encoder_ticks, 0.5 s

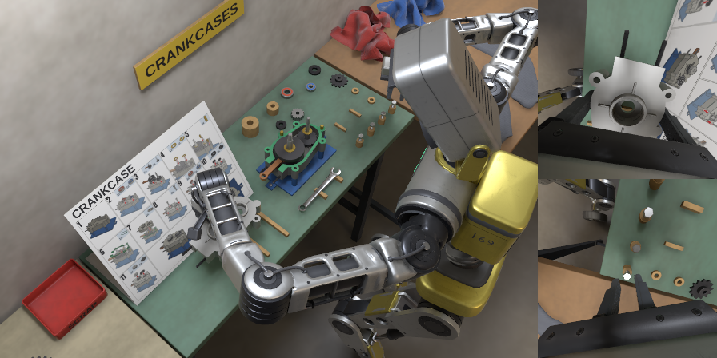R joints 90 97 -97 132 85 -85 -74, 278 -369 76, 0 0 -100, 94 33 0, 25. L joints 111 53 -117 98 101 -78 120, 463 278 110, 0 1 -100, 98 -19 0, 103. Torso joints 381. Base. Camera 40 769 1282, 28 -48 -83, -87 -50 0
3071,3152,945,3554,3019,1082,1211,25,3309,2645,712,3160,3195,1160,3412,103,381,0,0,2048

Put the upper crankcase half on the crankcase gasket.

3071,3153,945,3555,3019,1084,1210,25,3344,2483,774,3172,3270,1129,3575,94,381,0,0,2048
